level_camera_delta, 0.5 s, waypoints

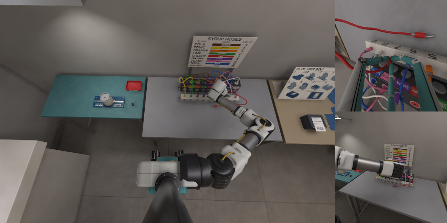R 477 1084 581, 45 87 21, -83 31 46, 8, tips 0 -10 199, 6 2 198, -13 8 199. Base. Head 0 68. Camera 1169, 0 93 37, 100 1 0

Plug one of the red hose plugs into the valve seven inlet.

R500509499500500500503t499520492i486493494m525482488 B500500500
